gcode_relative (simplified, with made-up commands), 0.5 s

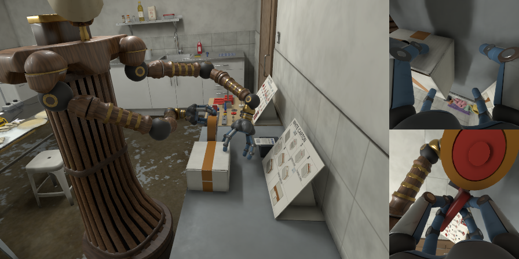R 443 471 960, 95 32 -2, -20 56 -81, 16, tips 0 -16 176, 18 17 173, 4 20 174, -12 -11 174. L 649 294 848, -13 -53 -84, 30 79 -54, 160, tips 0 90 179, 90 0 179, 0 -91 179, -90 1 179. Base. Camera 1067 -782 1544, -47 77 -43, 87 49 -7

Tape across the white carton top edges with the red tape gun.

T1 G91 G1 X0.7 Y-1.6 Z-13.6 A-0.7 B-0.4 C0.0 S1.1
T1 M100 (index) 0.3 -3.6 -0.3
T1 M100 (middle) 1.5 -0.3 -0.4
T1 M100 (ring) -0.5 3.8 -0.1
T2 G91 G1 X0.0 Y0.0 Z0.0 A0.0 B0.0 C0.0 S145.4
T2 M100 (middle) 0.0 1.0 0.0
M100 (base) -0.1 0.3 0.0
